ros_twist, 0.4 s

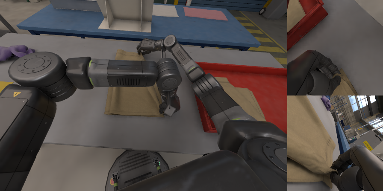R 744 -214 24, 56 16 -82, 32 86 39, 0, tips 15 47 121, 21 60 126, 4 58 125, -13 53 122, -27 55 109. L 300 -178 28, 13 35 -93, 32 87 37, 0, tips 18 -49 121, 21 -62 126, 4 -59 125, -12 -55 122, -28 -56 109. Base. Head -17 49. Camera 142 -26 460, 51 -19 -84, -29 -96 4

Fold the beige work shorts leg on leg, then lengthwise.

right_twist: {linear: {x: -0.002, y: -0.006, z: 0.000}, angular: {x: 0.00, y: 0.00, z: 0.00}}
right_gripper: {position: 0.019}
right_thumb: {thumb_x: -0.003, thumb_y: -0.043, thumb_z: 0.007}
right_index: {index_x: 0.001, index_y: 0.028, index_z: 0.003}
right_middle: {middle_x: -0.002, middle_y: 0.022, middle_z: 0.002}
right_ring: {ring_x: 0.000, ring_y: 0.022, ring_z: 0.000}
right_little: {little_x: 0.000, little_y: 0.020, little_z: 0.000}
left_twist: {linear: {x: -0.003, y: -0.007, z: 0.000}, angular: {x: 0.00, y: 0.00, z: 0.00}}
left_gripper: {position: 0.022}
left_thumb: {thumb_x: -0.007, thumb_y: 0.079, thumb_z: 0.017}
left_index: {index_x: 0.001, index_y: -0.039, index_z: 0.009}
left_middle: {middle_x: -0.001, middle_y: -0.027, middle_z: 0.003}
left_ring: {ring_x: 0.000, ring_y: -0.019, ring_z: 0.000}
left_little: {little_x: 0.000, little_y: -0.018, little_z: 0.000}
cmd_vel: {linear: {x: 0.000, y: 0.000}, angular: {z: 0.000}}
head: {pan: 0.00, tilt: 0.00}
